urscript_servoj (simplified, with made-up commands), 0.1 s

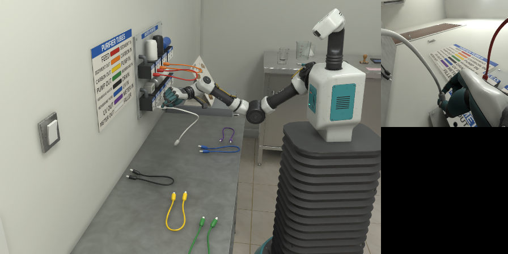R joints 45 19 83 79 -52 -77, 721 -201 1032, 81 31 -50, 17 68 71, 2, tips 16 34 123, 16 58 124, 6 45 63, -10 43 56, -22 41 51. Torso joints 296. Base. Camera 678 1496 1668, -5 -92 -40, -100 5 0
servoj([0.7810, 0.3291, 1.4494, 1.3773, -0.9120, -1.3456])
rq_move(249)
set_thumb([0.016, 0.034, 0.123])
set_index([0.016, 0.058, 0.124])
set_middle([0.006, 0.045, 0.063])
set_ring([-0.010, 0.043, 0.056])
set_little([-0.022, 0.041, 0.051])
set_torso([0.296])
set_base([0.000, 0.000, 0.0000])

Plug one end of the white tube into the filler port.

servoj([0.7869, 0.3272, 1.4415, 1.3766, -0.9134, -1.3482])
rq_move(255)
set_thumb([0.021, 0.068, 0.106])
set_index([0.023, 0.026, 0.106])
set_middle([0.006, 0.044, 0.063])
set_ring([-0.011, 0.043, 0.056])
set_little([-0.021, 0.041, 0.051])
set_base([0.000, 0.000, 0.0001])
